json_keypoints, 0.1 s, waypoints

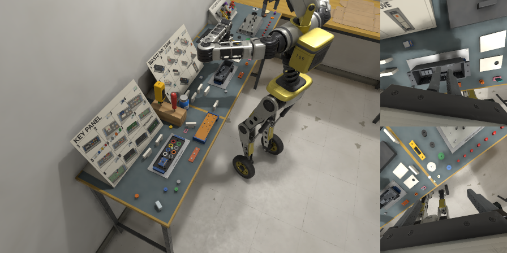R 362 -204 1133, 0 0 -100, 0 -100 0, 110. L 359 195 970, 0 0 -100, -1 -100 0, 16. Base. Camera -534 1217 1960, 47 -41 -78, -64 -77 2
{"right": {"points": [361.7, -204.4, 1252.9, 361.7, -139.4, 1132.9, 361.8, -269.4, 1133.0]}, "left": {"points": [358.7, 195.4, 1090.0, 359.1, 177.2, 970.1, 359.3, 212.7, 970.0]}, "base": [0.0, 0.0, 0.000]}

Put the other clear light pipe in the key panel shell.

{"right": {"points": [372.0, -239.1, 1252.9, 372.0, -174.0, 1133.0, 371.9, -304.0, 1132.9]}, "left": {"points": [350.3, 160.8, 1089.9, 353.8, 135.9, 970.3, 356.8, 182.3, 969.8]}}
